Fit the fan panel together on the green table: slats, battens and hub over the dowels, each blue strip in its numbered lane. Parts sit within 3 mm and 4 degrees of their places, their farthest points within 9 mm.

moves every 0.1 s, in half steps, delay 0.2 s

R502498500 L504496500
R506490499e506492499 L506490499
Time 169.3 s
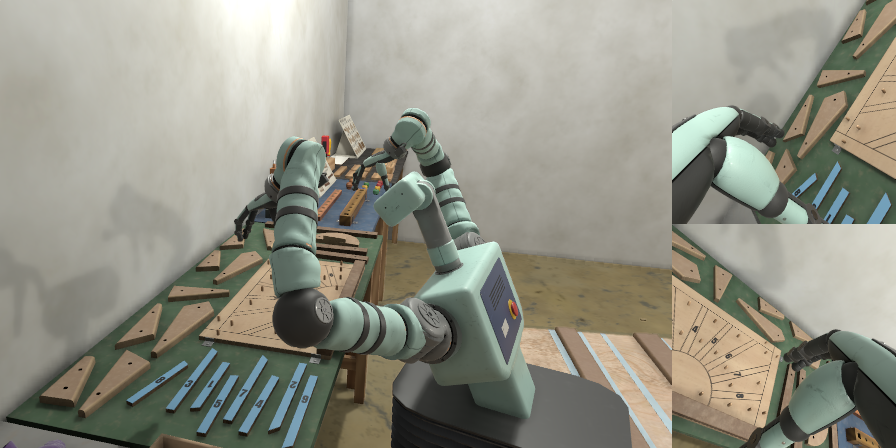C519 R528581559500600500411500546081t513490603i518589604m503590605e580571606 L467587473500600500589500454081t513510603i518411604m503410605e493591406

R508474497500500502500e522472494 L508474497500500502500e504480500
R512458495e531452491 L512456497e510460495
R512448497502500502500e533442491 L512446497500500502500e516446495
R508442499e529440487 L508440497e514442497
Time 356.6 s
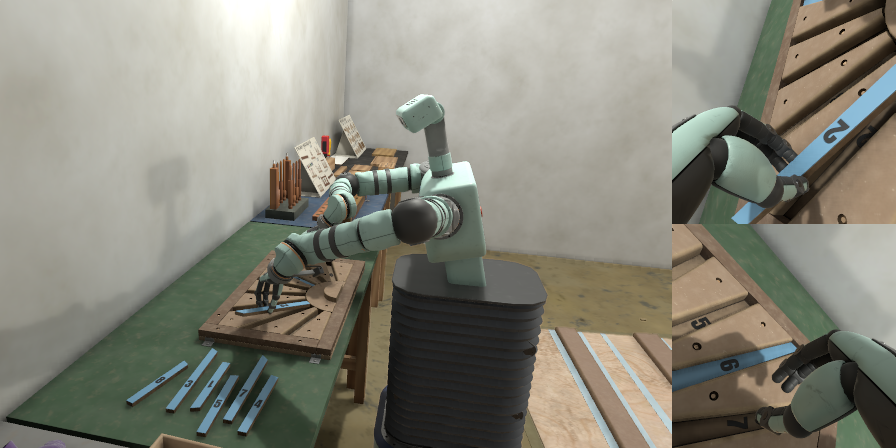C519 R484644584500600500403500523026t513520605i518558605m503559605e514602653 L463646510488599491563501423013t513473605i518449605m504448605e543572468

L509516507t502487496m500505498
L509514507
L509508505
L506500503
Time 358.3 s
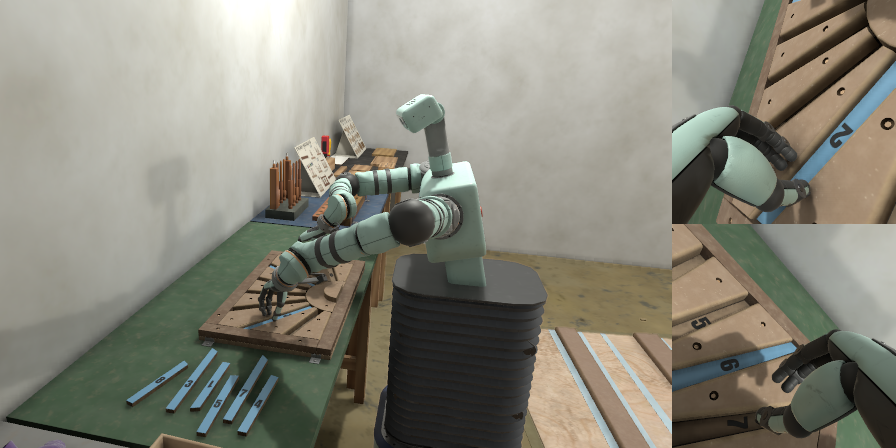C519 R484644584500600500403500523026t513520605i518558605m503559605e514602653 L465652512488599491563501423021t512477604i518444605m503443605e542573469

L497472514500496500500
L490450527500492498500m500499500
R502496502 L480448546502486498500t499500500i500501500m500498500
L471456561504482496500t499499500e456492520
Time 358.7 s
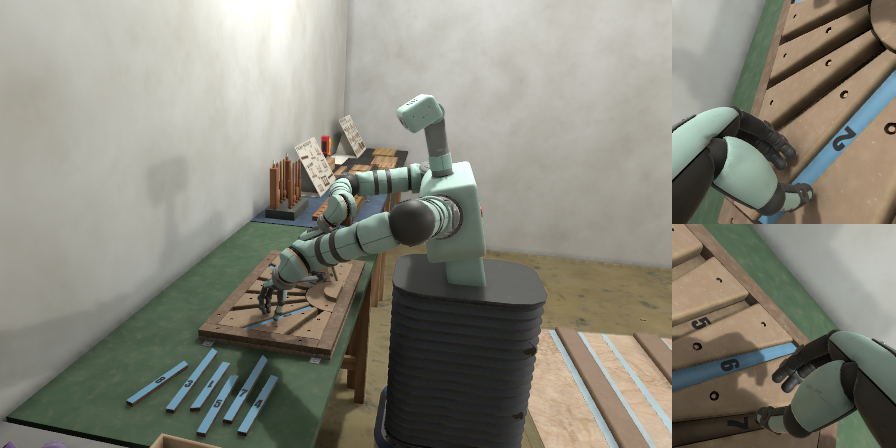C519 R484644584500600500403500523026t513520605i518558605m503559605e514602653 L465650513488599491564501423027t513481604i518441605m503443605e542573469

L468456565506480495500e450488525
L468448565506480497500t500499500
L472446565504480498500
L472442565504480498500
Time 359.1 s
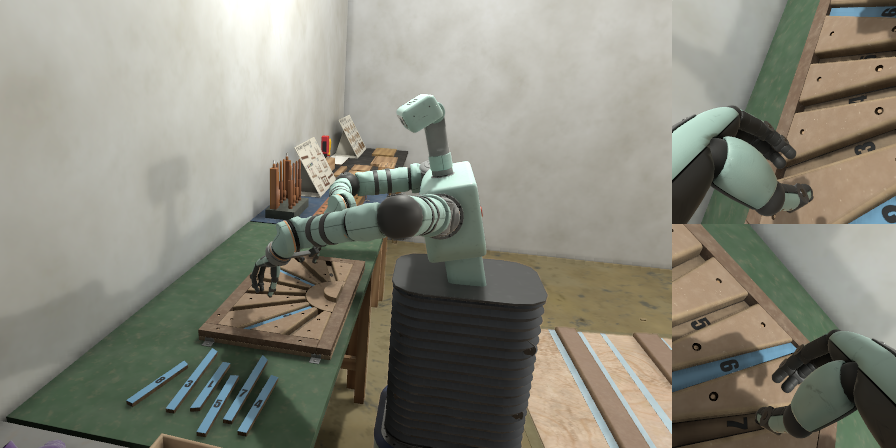C519 R484644584500600500403500523026t513520605i518558605m503559605e514602653 L459640525492599492574500432027t512481604i518442605m503441605e535571472

L468438569506478495500
L464436573508476495500
L465434577506476497500
L467434575506478499500e451466561
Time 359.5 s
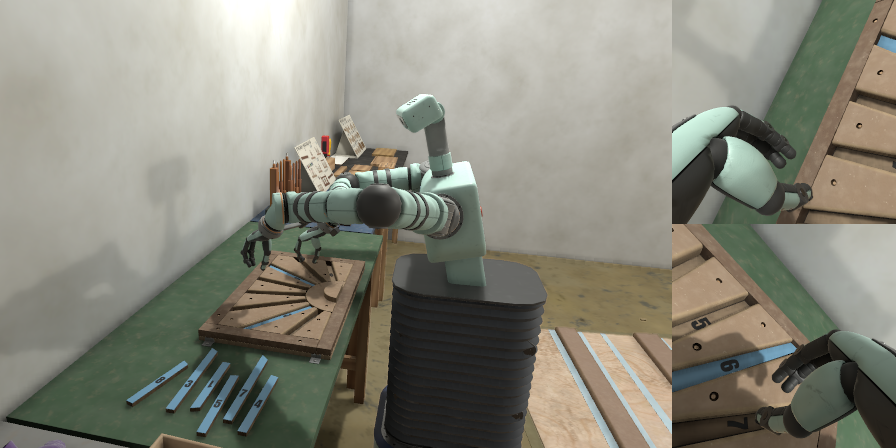C519 R484644584500600500403500523026t513520605i518558605m503559605e514602653 L452628539496600494583500445026t513480604i518442605m503441605e525567479

L471444563506480499500e459472556
L478456548504484500500e470480545
L490476527e482488528
Le493500509
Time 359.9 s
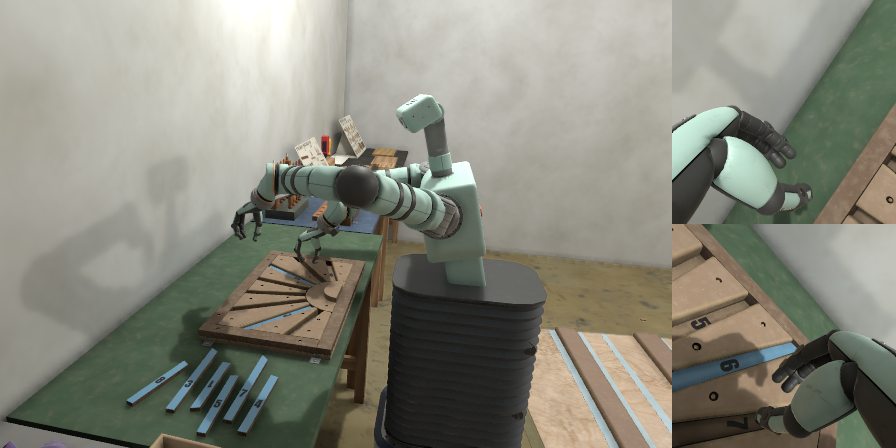C519 R484644584500600500403500523026t513520605i518558605m503559605e514602653 L443613557500600499592500461026t513480604i518442605m503441605e513559493

hold
L504496500500500500500
hold
hold
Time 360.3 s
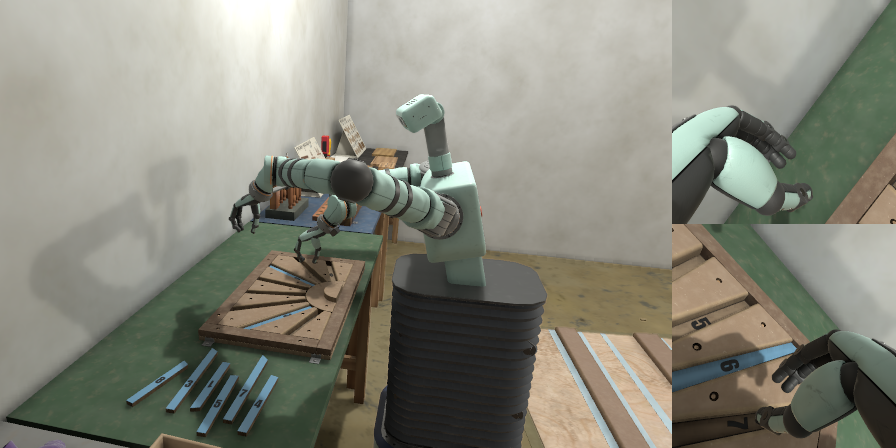C519 R484644584500600500403500523026t513520605i518558605m503559605e514602653 L442612559500600500593500463026t513480604i518442605m503441605e513559494

L502498502
B500504500
B499511500
B498519500
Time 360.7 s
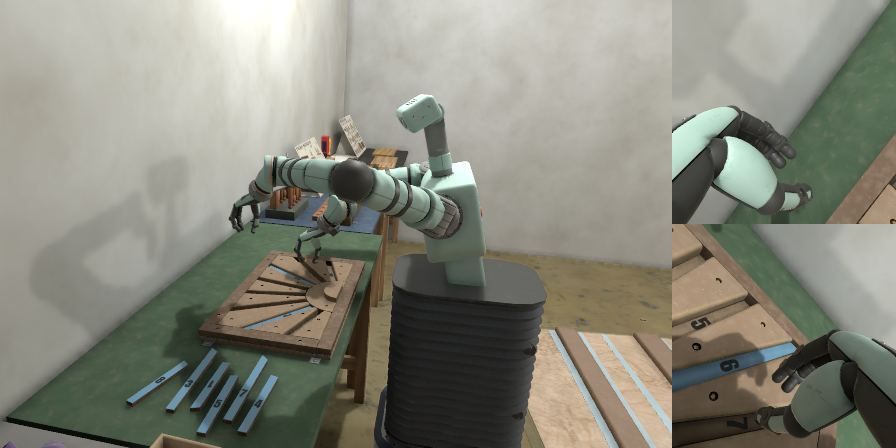C519 R484644584500600500403500523026t513520605i518558605m503559605e514602653 L442612559500600500593500463026t513480604i518442605m503441605e513559494

B497526500
B496533500
B495540500
B495546500
